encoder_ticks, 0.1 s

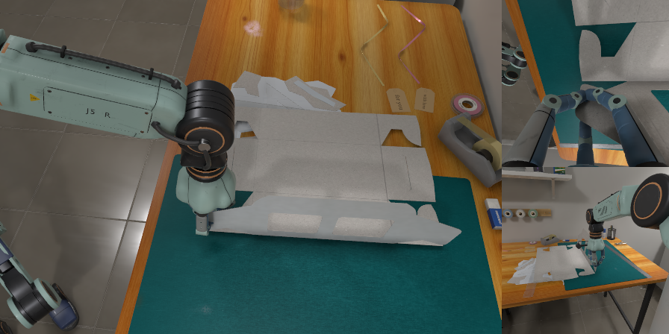R joints -49 54 49 -11 75 37, 422 481 60, -2 -9 -100, 97 25 -4, 0, tips 0 -5 145, 6 3 146, -7 4 145. Torso joints 151. Camera 748 318 720, -45 36 -82, 63 78 0
1495,2659,2600,1920,2901,2469,0,0,-5,145,6,3,146,-7,4,145,151

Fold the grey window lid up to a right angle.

1448,2681,2581,1809,2929,2551,19,0,13,133,-19,-11,126,15,-8,127,151
